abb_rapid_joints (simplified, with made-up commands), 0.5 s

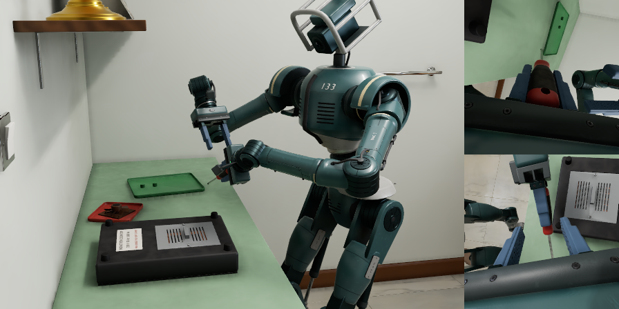R joints 51 35 -31 113 -91 99 -27, 417 -96 286, 0 60 -80, 100 0 0, 56. L joints 60 34 -72 104 -78 44 45, 422 -58 203, -4 -87 -49, -7 -49 87, 31. Torso joints 417. Base. Camera 1178 1298 659, -49 -84 -25, -86 50 -1
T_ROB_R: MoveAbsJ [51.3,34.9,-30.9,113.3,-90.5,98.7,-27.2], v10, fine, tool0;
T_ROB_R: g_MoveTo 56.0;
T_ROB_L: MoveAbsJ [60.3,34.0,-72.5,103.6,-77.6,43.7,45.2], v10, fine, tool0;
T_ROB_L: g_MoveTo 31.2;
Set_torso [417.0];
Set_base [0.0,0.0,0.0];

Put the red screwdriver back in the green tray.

T_ROB_L: MoveAbsJ [56.0,35.9,-72.0,106.4,-77.9,38.3,45.6], v40, fine, tool0;
T_ROB_L: g_MoveTo 0.4;
Set_base [0.0,0.1,0.0];
